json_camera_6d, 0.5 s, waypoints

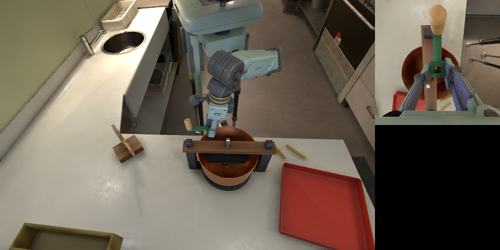R 85 11 673, -4 62 78, 10 -78 62, 30. Base. Camera 1672, -12 -63 -77
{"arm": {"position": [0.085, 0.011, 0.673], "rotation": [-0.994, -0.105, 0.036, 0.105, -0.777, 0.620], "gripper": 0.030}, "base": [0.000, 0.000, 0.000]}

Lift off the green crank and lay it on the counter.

{"arm": {"position": [-0.034, 0.027, 0.815], "rotation": [-0.989, -0.040, 0.142, 0.119, -0.783, 0.611], "gripper": 0.019}, "base": [0.000, 0.000, 0.000]}
